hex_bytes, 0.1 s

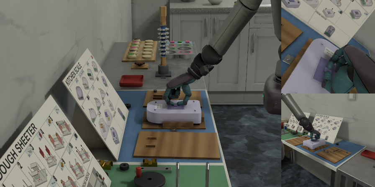R 116 584 1531, -10 100 -2, -99 -9 10, 2, tips 17 34 106, 19 57 109, 6 45 64, -10 42 58, -22 42 52. Base. Camera 641, -1 33 94, 100 2 0

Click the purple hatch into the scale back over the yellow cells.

800800800800800800F078017D980E80281A803800800800800800800800800800800800800
